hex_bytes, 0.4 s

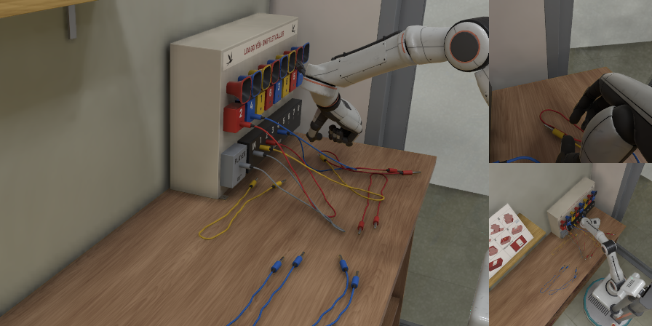R 257 605 1697, -24 88 41, 89 3 45, 12, tips 24 43 154, 25 90 157, 9 62 105, -14 57 94, -30 55 84. Base. Camera 684, 2 37 93, 100 -4 0

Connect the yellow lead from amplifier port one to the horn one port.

78E8DA94C74F80B8E2E9A800800800800800800800800800800800800800800800800800800
